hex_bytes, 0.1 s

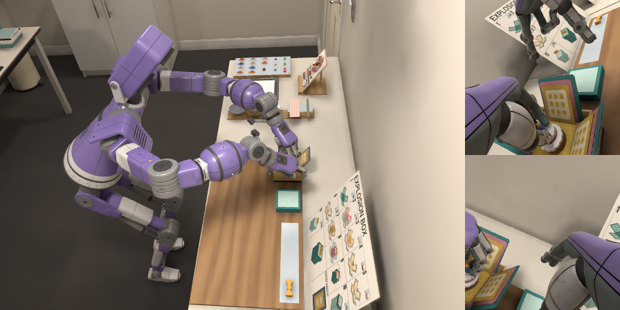R 83 1120 1005, 3 97 25, 99 0 -10, 96, tips 15 -12 123, 23 102 125, 6 106 126, -10 40 66. L 95 1172 1137, 7 99 -8, -60 11 79, 7, tips 15 -43 124, 20 -65 125, 3 -66 125, -10 -40 66. Base. Camera 1269, -7 71 70, 100 10 0

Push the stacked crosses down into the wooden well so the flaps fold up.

8008008008008008000008008008008008008008008008008008008007F980380A800800800DFE8008008008057EC7FF7FD8007F1800800800800800800
